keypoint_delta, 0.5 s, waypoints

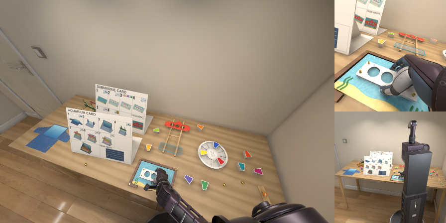R -74 749 221, -48 87 13, 29 2 96, 30, tips 12 11 104, 12 70 105, 5 38 53, -8 36 47, -18 35 43. Base. Camera 765, 0 71 70, 100 0 0

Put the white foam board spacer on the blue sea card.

R500501500496499488503500511t500490500i500509500m500500501r500499501l500499501 B500500500
